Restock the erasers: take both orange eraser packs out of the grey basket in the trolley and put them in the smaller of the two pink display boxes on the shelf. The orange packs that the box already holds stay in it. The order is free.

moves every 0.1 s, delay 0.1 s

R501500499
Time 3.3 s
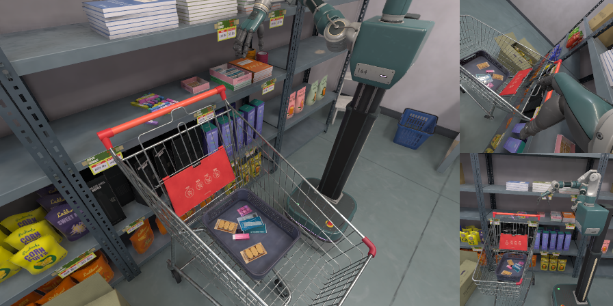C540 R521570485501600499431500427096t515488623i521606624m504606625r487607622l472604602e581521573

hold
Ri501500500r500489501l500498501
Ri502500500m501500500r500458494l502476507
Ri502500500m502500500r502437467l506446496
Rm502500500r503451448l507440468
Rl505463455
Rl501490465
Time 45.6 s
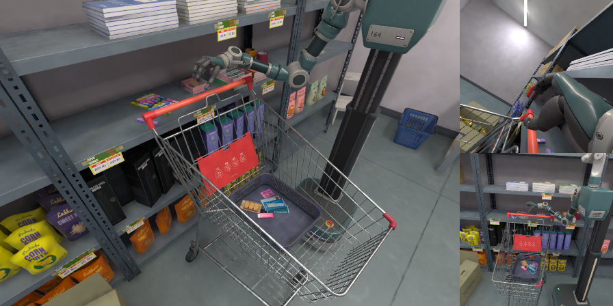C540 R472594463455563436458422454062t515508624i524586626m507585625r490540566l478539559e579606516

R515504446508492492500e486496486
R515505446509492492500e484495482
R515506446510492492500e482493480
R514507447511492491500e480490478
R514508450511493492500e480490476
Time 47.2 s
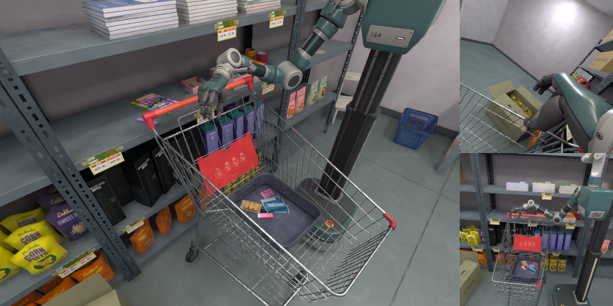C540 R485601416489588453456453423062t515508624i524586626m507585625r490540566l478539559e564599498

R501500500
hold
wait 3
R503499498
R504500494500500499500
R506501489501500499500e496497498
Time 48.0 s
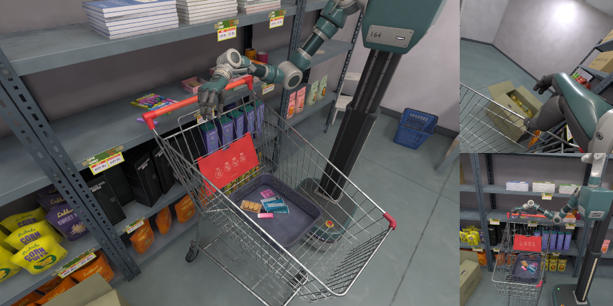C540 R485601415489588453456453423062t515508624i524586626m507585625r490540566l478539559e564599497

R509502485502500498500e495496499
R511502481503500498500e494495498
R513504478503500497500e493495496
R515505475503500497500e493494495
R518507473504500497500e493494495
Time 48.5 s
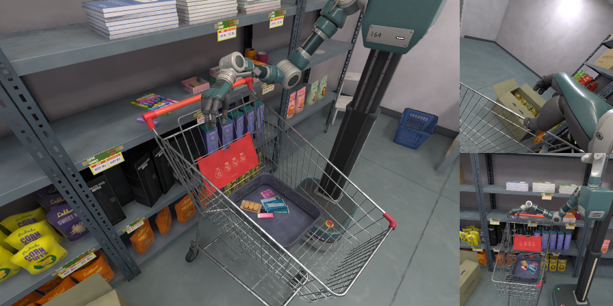C540 R490604404493590457454459421062t515508624i524586626m507585625r490540566l478539559e562597496

R520508470504500497500e492493495
R522511470505500498500e491493495
R524513470505501498500e491492494
R526515470505501498500e491492494
R527518471505502499500e490491494
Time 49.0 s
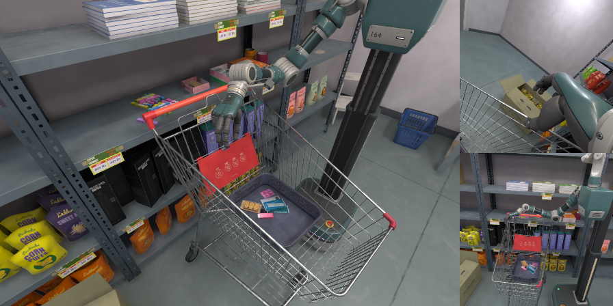C540 R501610389497594466452468418062t515508624i524586626m507585625r490540566l478539559e557593493

R528520474505502500500e490490495
R529522477505501500500e490490495
R529526480504501501500e490490495
R528529483504502502500e490489495
R527531487504501502500e490489495
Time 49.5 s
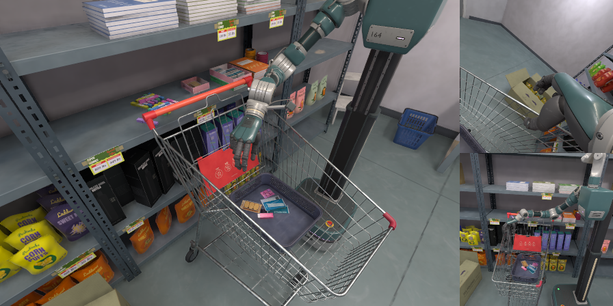C540 R515623377495596474450475417062t515508624i524586626m507585625r490540566l478539559e552588491

R526533492504501502500e490489495
R523535498504500503500e490489496
R521535502503500503500e490488497
R519537507503500502500e491488497
R516538511503499502500e491488497
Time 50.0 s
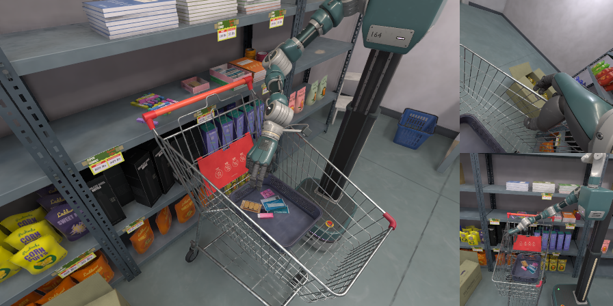C540 R526642376490598480450478416062t515508624i524586626m507585625r490540566l478539559e548583489

R512538516504499502500e491489498
R510537520504498502500e491489499
R507536524504498502500e492489499
R503534528504498501500e492488500
R501532530504498501500e492489500
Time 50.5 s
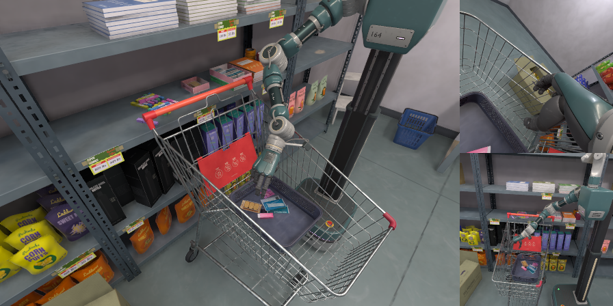C540 R530661388487598487454482413062t515508624i524586626m507585625r490540566l478539559e543577489

R499530531504498500500e493490500
R497528532504498500500e494491500
R495524532505499500500e494491500
R494521531505499500500e494492500
R494518530505499500500e495493500
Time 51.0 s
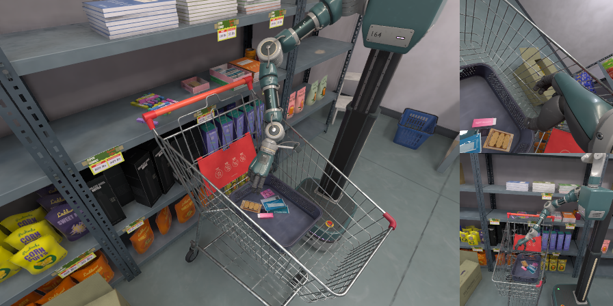C540 R527675404487599494457489411062t515508624i524586626m507585625r490540566l478539559e540572490

R494516528504499499500e496493500
R494513525504500499500e497494500
R494510522504500500500e497495500
R495508519503500500500e498496500
R497505514502500500500e498497500
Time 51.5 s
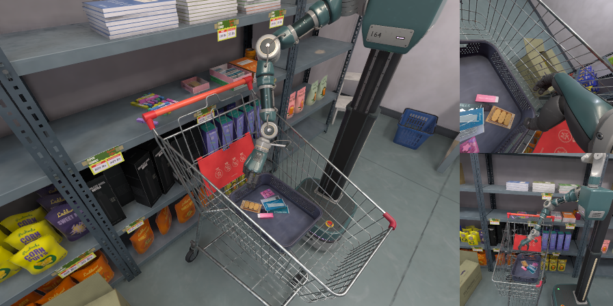C540 R524682417488599500457495410062t515508624i524586626m507585625r490540566l478539559e538570490

R498503509e499498499
R500501504501500500500e500500499
R501500501
hold
hold
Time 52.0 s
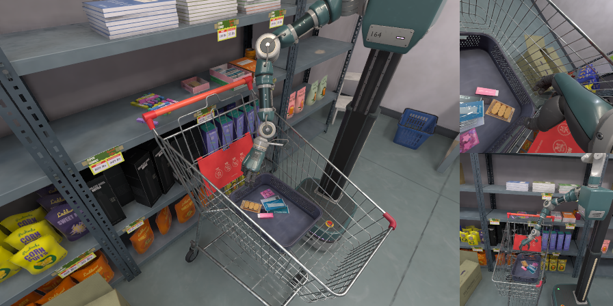C540 R523683420488599502457497410062t515508624i524586626m507585625r490540566l478539559e538569490

hold
R501500500
R501504500e500506499
R502511500e500512499
R502518500e500519500
R501522500e501524500
R501527500e503528499
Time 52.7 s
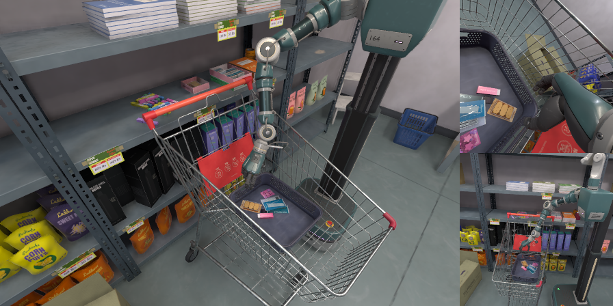C540 R523689420488599502457497410062t515508624i524586626m507585625r490540566l478539559e538576490

R501526500e503527499
R501523500e502525500
R501519500e500521501
R501519501e499521500
R501521501e500522500
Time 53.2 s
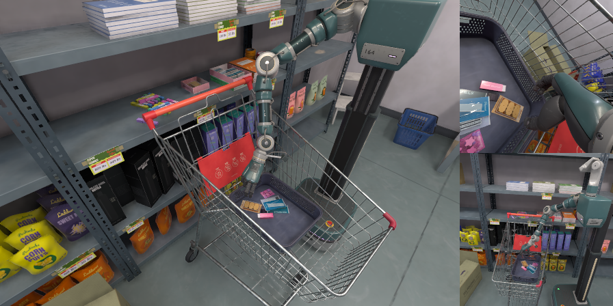C540 R523702420488599502457497410062t515508624i524586626m507585625r490540566l478539559e539589490

R501522500e501523500
R501521500e501522500
R501519500e500521500
R501519500e500520500
R501519500e500521500
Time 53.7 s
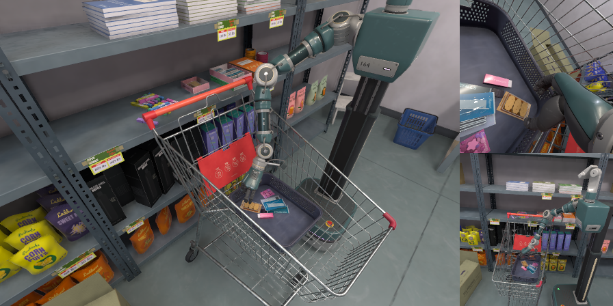C540 R523713420488599502457497410062t515508624i524586626m507585625r490540566l478539559e539600490

R501520500e500522500
R501518500e499520500
R501513500e497515500
R501506500e498508500
hold
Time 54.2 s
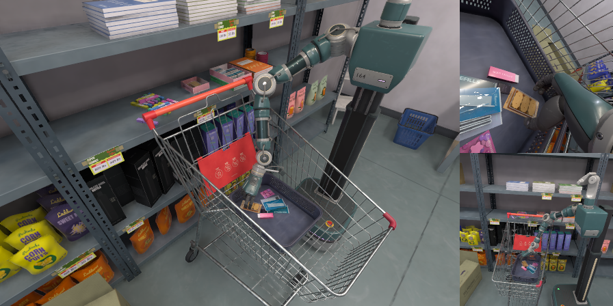C540 R523722420488599502457496410062t515508624i524586626m507585625r490540566l478539559e538608490

hold
hold
R501500500
hold
R501501500
R502504499
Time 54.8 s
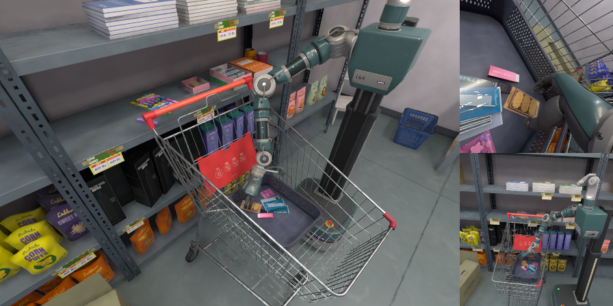C540 R523723420488599502457497410062t515508624i524586626m507585625r490540566l478539559e538608490

R503505498
R503505498
R502505499
R502505500
R501505500
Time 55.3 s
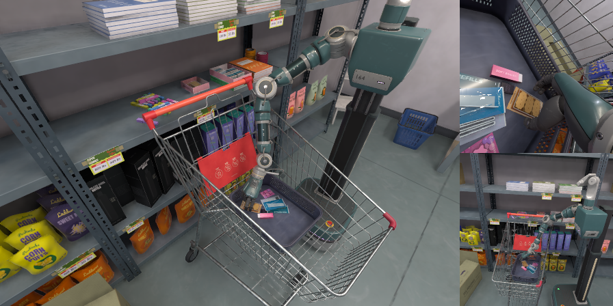C540 R524726419488599502457497410062t515508624i524586626m507585625r490540566l478539559e540611489

R501505500
R501505500
R500505501
R501506501
R501506500
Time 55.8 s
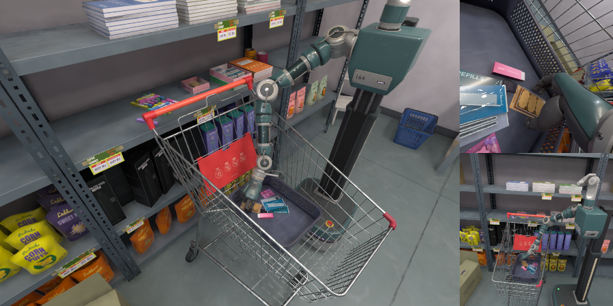C540 R524729419488599502457496410062t515508624i524585626m507585625r490540566l478539559e542614489

R501499500
hold
hold
hold
hold
hold
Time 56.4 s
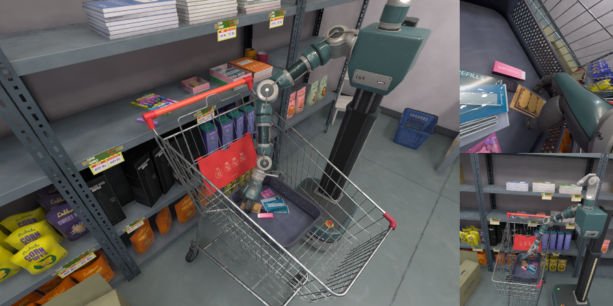C540 R524729419488599502457496410062t515508624i524586626m507585625r490540566l478539559e542614489

Rm500499500
Rt500505500i500496500m500495500
hold
Rt500505500i500496500m500495500
Rt500504500i500495500m500495500
Rt500504500i500495500m500495500
Rt500504500i500495500m500495500
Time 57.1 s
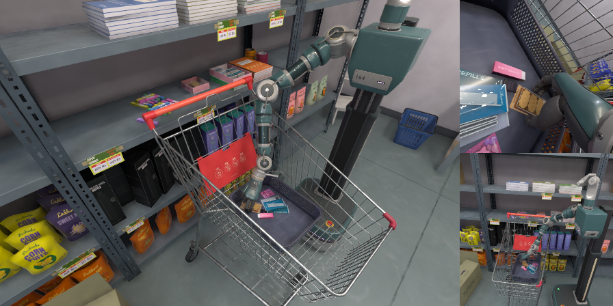C540 R524729419488599502457496410048t515515624i524579626m507577625r490540566l478539559e542614489

R501500500t500504500i500495500m500495500
Rt500499500i500494500m499500500
Ri500494500
Ri500494500m500501500
Rt500504499i500498499m500498499
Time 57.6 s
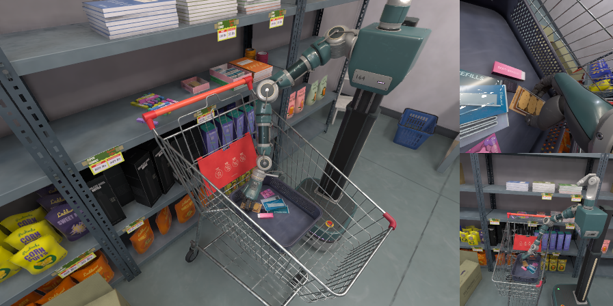C540 R524729419488599501457496410046t515514625i524573626m506576626r490540566l478539559e542614489

Rt500510499i499497499m500495499r500500498l500500499
Rt501516498i499495499m500493498r500500497l501500497
Rt501515498i499493499
Rt501515498i499491499m500492499r500500497l501501497
Rr500500497
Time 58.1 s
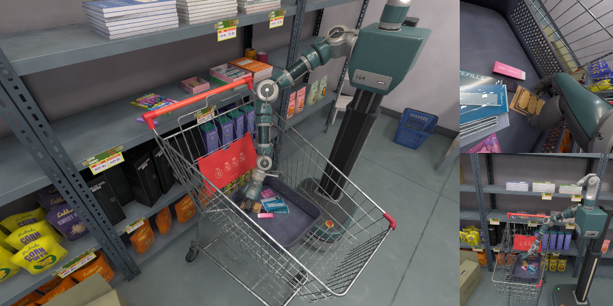C540 R524729419488599501457496410042t515517624i524573625m506574625r490540563l479539556e542614489

Rm500492498r500500497l500500498
Rr500500497l500500498
hold
R501499500m500493498r500501497l500501498
R501494500e501494499
R501486500e501487499
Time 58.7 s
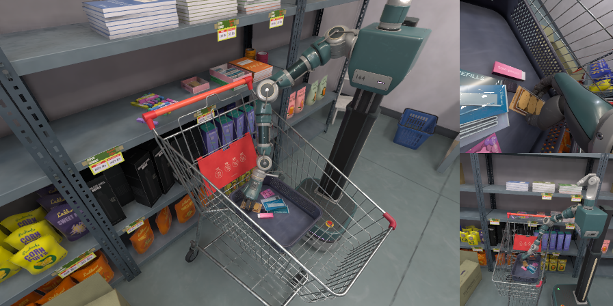C540 R524728419488599502457497410042t515516624i524572626m506574625r490541558l479541552e541613489

R500477500r499501499l500501499e500479500
R501472500e498475501
R500473500e498475500
R501477500r500501499l500500499e500478499
R501478500e500479499
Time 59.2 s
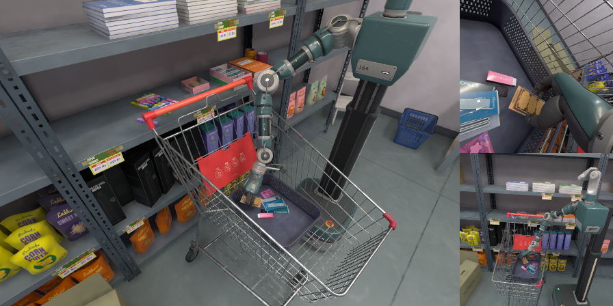C540 R524715419488599502457496410042t515516624i524572626m506574625r490542557l478542551e541601489

R502479500e501480500
R501479500e501481500
R501480500e501481500
R501479500e501481499
R501478500e501479499
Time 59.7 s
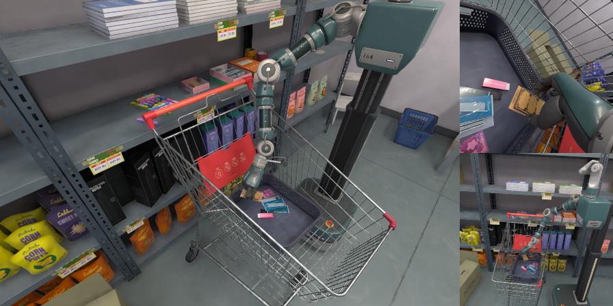C540 R524705419488599502457496410042t515516624i524572626m506574625r490543556l478541551e541590489

R502477500e501479499
R502479500e501480499
R501483500e503484499
R501489501e504490499
hold
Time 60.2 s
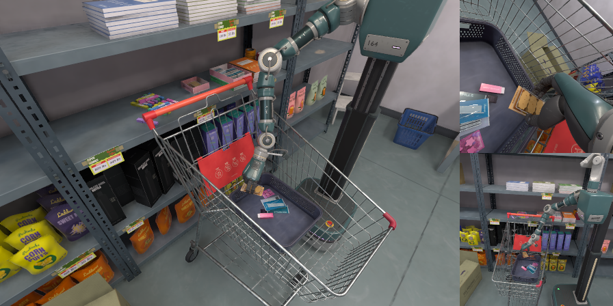C540 R524696419488599502457497410042t515516624i524572626m506574625r490543556l478541551e542581489

R501499500
hold
hold
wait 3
R502498500
R503498499499501500500
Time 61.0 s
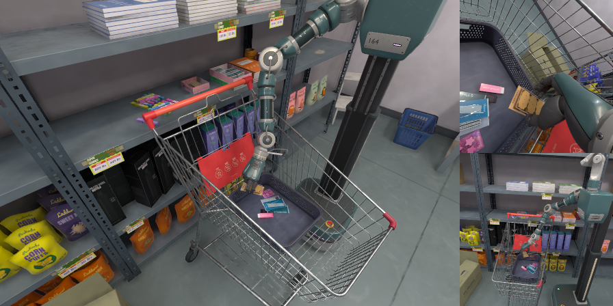C540 R524696419488599502457496410042t515516624i524572626m506574625r490543556l478541551e542581489

R504498499499502500500e502505506
R504498499498503500500e503507509
R504498500498504499500e503507509
R504497499498504499500e503507510
R506497499497504499500e504508511
